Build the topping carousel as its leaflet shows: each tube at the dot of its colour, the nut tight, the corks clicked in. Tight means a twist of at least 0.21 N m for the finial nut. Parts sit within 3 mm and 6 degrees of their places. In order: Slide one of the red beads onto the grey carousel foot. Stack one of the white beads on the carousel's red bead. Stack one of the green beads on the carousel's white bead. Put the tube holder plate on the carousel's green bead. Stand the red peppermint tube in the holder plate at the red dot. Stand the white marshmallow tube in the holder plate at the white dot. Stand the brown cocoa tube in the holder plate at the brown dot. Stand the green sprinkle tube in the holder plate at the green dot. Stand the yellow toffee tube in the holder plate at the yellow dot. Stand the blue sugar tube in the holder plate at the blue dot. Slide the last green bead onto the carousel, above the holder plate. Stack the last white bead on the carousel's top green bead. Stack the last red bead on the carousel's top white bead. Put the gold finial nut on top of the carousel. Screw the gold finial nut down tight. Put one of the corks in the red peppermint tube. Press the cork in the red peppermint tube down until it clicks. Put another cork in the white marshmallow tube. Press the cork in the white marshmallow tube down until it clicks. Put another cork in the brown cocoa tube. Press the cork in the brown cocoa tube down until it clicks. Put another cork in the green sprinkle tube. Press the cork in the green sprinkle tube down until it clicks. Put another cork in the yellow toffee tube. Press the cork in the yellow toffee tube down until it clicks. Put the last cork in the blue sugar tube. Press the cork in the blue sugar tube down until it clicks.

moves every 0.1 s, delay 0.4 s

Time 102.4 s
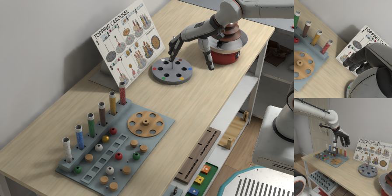C541 R546751596499600500408499538136t521485675i530648677m506649678r482650673l460647646e671674545

hold
B501504500
B502515500
R500500499 B504530500
B506543499
B508552499
B508556499
B508556499
B507554499
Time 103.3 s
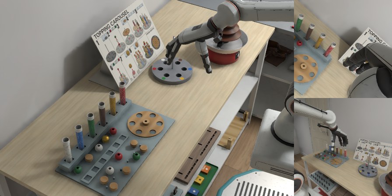C541 R540751587499600500408499538136t521485675i530648677m506649678r482650673l460647646e665674535

B506546500
B505534500
B503521500
hold
hold
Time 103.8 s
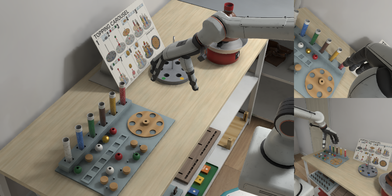C541 R525751561500600500408499539136t521484675i530648677m506649678r482650673l460647646e650674510

hold
hold
hold
hold
hold
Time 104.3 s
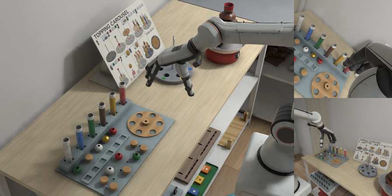C541 R522751557499600500408499539136t521484675i530648677m506649678r482650673l460647646e648674505

hold
Ri498500500m500482499r500493501l500499500
Ri495500500m500444485r500461498l502479508
Ri493500499m502422452r502417467l507436502
Ri494500499m503440433r503422431l510414467
Rm503475449r502459429l506439435
Rm501495478r501492465l502479443
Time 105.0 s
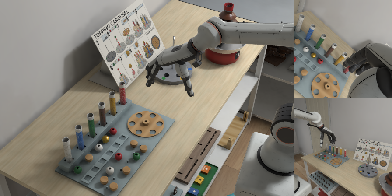C541 R522751557499600500408499539129t521485675i527648677m505621675r482634674l461640649e647674505

Rm500499494
Rr501500497l501500496
Rm500500499r501501495l501500497
hold
Rr500500498l501501498
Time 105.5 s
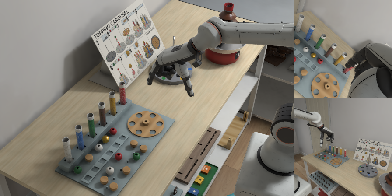C541 R522751557499600500408499539100t521484675i521648676m509562606r485556599l469555588e648674505

hold
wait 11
R499499500500499500500t500502500i500493502
R498499499t500507501i500486502
R495502497499497500500t500512501i500483501
R492506496498495500500t500515501i500487500
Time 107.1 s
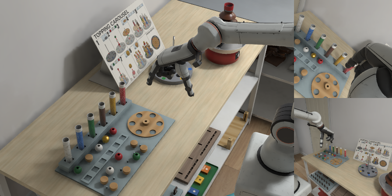C541 R522751557499600500408499539100t521484675i521648676m509562605r486557594l470555585e647674505

R489511494497494500500t500513500i500488500
R486514493496493500500t500512500i500487500
R483516491496491501500t500512500i500487500
R481518490496490501500t500512500i500488500
R481519490496490500500t500511500i500488500
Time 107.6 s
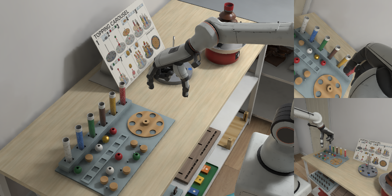C541 R519754555500600498405501532071t522502677i522626678m509562605r486557594l470555585e644673507

R481519490496490500500t500510500i500488500
R481517489496491501500t500510500i500495500
R480517488495490501500t500510500i500496500
R480517489495490501500t500510500i500496500
R480517489495490501500t500506499i500490499m500500499r500500498l500500499
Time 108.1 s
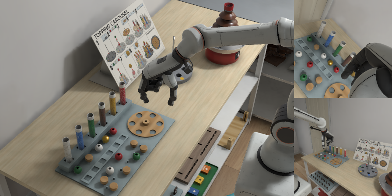C541 R509763549502600492401504514042t522520677i522605678m509562605r486557594l470555585e631671514

R481516489496491501500t499500500i500499500m500500501r500500499
R482516490496491500500t500503500i500497500m500500501
R482516490495491500500t501517497i501486497m500500497r500501497l500501498
R482516491495491501500t500501500i499501500m500501500r500500501l500500501
R483516491495491501500t500496501
